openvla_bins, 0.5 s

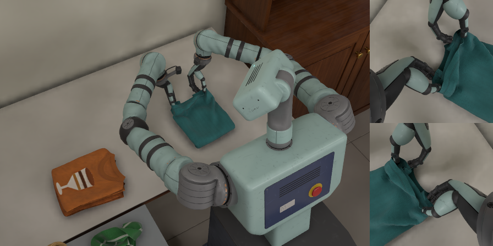R 59 -126 1697, 33 91 26, -68 4 73, 22, tips 12 22 104, 18 57 105, 3 57 105. L -43 -75 1659, 33 91 26, 3 26 -96, 21, tips 12 -22 104, 18 -56 105, 3 -56 106. Base. Camera 1331, 1 -60 -80

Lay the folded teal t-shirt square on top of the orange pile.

118 111 134 141 123 132 100 128 125 128 128 132 128 128 131 128 118 110 135 140 122 133 100 128 131 128 128 124 128 128 125 128 128 128 128
